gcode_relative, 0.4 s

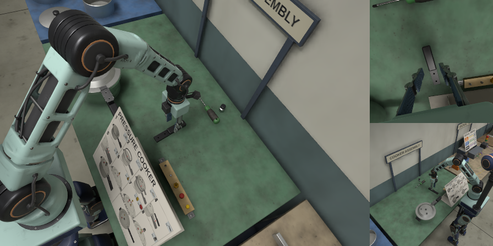R 516 127 931, -1 0 -100, 9 -100 0, 50. Base. Camera 246 -271 1767, 32 39 -86, 86 -49 10

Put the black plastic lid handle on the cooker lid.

G91 G1 X1.0 Y-0.4 Z-9.1 A0.0 B0.0 C0.5 S50.3
